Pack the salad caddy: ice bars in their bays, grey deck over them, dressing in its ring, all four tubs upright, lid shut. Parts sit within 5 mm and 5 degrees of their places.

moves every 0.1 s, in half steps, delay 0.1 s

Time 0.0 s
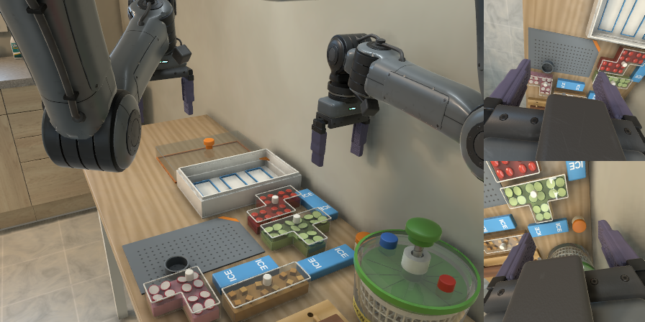C527 R553596441500600500589500546094e581548355 L463576448500600500589500546094e459548362

hold
B501502497
B504506491
B508512482
B512518472
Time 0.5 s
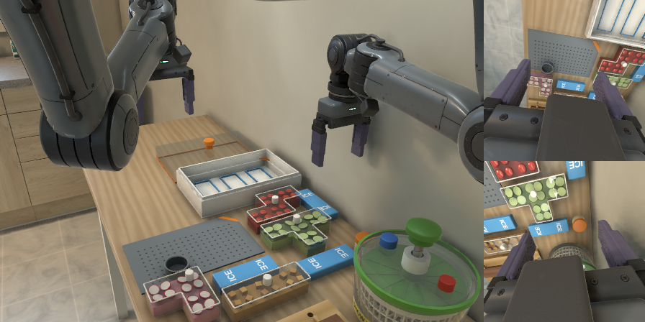C527 R553596440500600500590500544094e578548354 L463576450500600500590500544094e456548364

B516523463
B520528455
B523533448
B526537442
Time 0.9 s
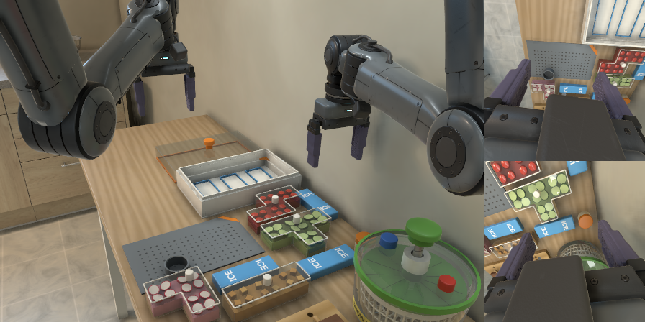C527 R551596438500600500594500533094e569548350 L462576458500600500594500533094e448548372

B529540436
B532543430
B534545426
B535547424
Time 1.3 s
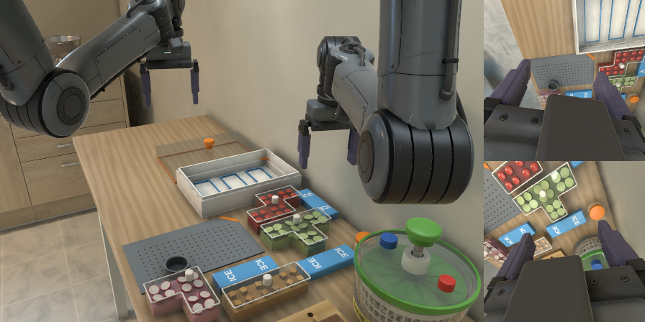C527 R545596434500600500599500510094e540548344 L464576474500600500599500510094e428548396

B536548422
B537548421
B536548421
B535548422
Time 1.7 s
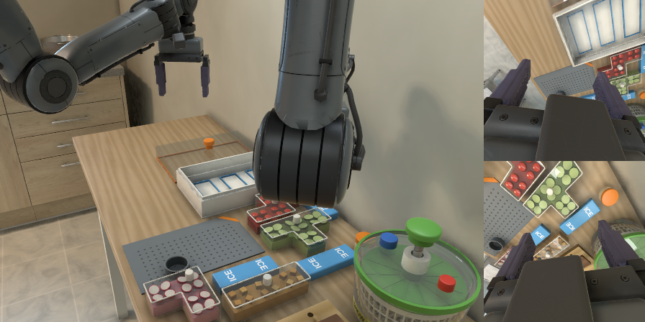C527 R539596432500600500599500485094e512548345 L470576490500600500599500486094e416548423

B534546425
B533544429
B531541434
B527537440
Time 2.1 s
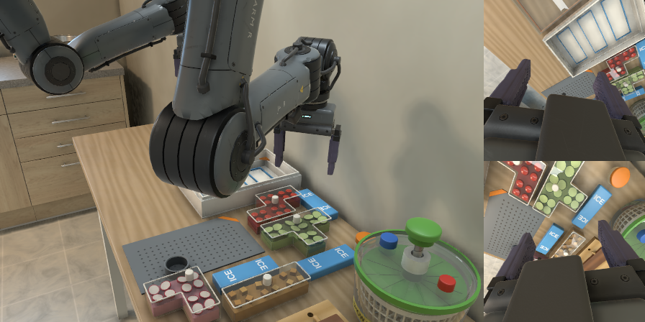C527 R534596431500600500594500466094e492548350 L477576502500600500594500466094e412548443

B524534445
B521530452
B518525460
B514520468
